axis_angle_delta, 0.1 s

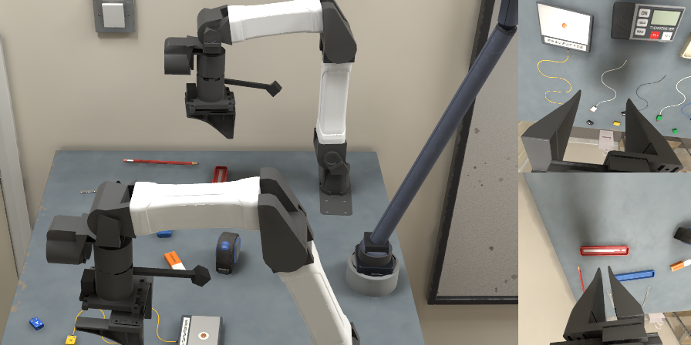R 295 -275 153, 3 1 -100, -16 99 1, 13. L 398 294 136, 5 -2 -100, 1 100 -2, 75. Camera 207 1265 1146, 1 -82 -58, -100 -3 2

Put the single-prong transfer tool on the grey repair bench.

right position: 1.0 -0.6 -1.9; rotation: -0.01 0.03 1.00 12.9
left position: 0.0 0.0 0.0
